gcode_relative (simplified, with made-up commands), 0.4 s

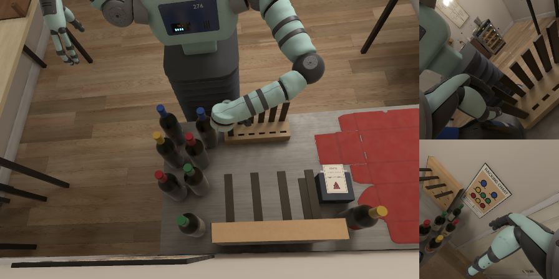R 329 -238 687, 0 0 -100, 100 0 0, 81, tips 13 -10 103, 18 89 104, 3 90 105. L 317 104 239, 0 0 -100, 100 -1 0, 27, tips 13 -20 105, 18 -59 106, 3 -59 106. Base. Camera 797 129 1140, -39 -10 -91, 2 99 -12

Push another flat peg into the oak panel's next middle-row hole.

T2 G91 G1 X-1.0 Y0.0 Z-23.3 A0.0 B0.0 C0.0 S27.3
